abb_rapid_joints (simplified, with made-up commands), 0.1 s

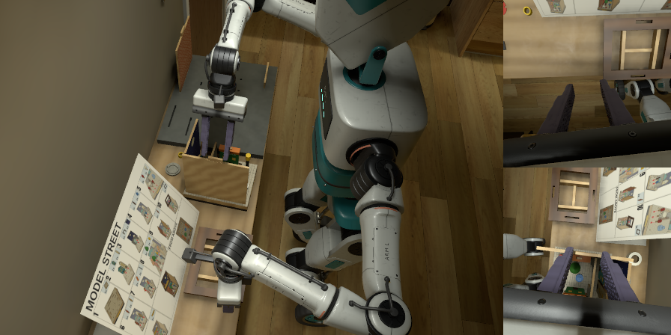R joints 105 16 -90 98 104 -72 3, 416 75 229, 6 34 -94, 98 -18 0, 48. L joints 102 88 -95 113 93 -96 25, 360 441 158, 0 0 -100, 0 -100 0, 45. Torso joints 357. Base. Camera 360 806 1207, -3 -57 -82, -100 -3 6
T_ROB_R: MoveAbsJ [105.1,15.8,-90.2,98.4,103.7,-71.8,3.4], v10, fine, tool0;
T_ROB_R: g_MoveTo 48.3;
T_ROB_L: MoveAbsJ [101.9,87.8,-95.2,113.2,92.8,-95.9,25.3], v10, fine, tool0;
T_ROB_L: g_MoveTo 45.0;
Set_torso [357.2];
Set_base [0.0,0.0,0.0];

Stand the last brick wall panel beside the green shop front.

T_ROB_R: MoveAbsJ [106.3,21.0,-90.0,100.3,104.5,-74.5,6.5], v300, fine, tool0;
T_ROB_L: MoveAbsJ [101.9,87.8,-95.2,113.3,92.9,-96.0,25.4], v10, fine, tool0;
